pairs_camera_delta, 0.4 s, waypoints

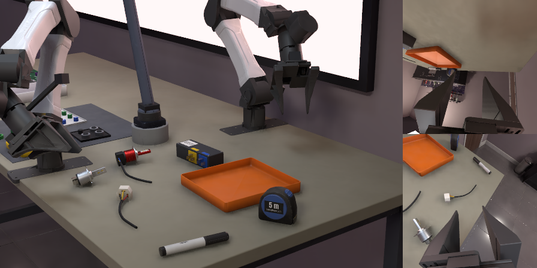R -269 27 1393, 67 71 -20, -21 -8 -98, 52. L 234 -61 1682, 5 88 -47, 100 -3 3, 60. Camera 1441, -2 -95 -32

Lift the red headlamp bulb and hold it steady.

R: position x=+38 y=-26 z=+0 rotation rx=-2.8 ry=-11.0 rz=-0.5 | L: position x=-94 y=+3 z=-45 rotation rx=+10.3 ry=+22.0 rz=+3.0 grip=+1
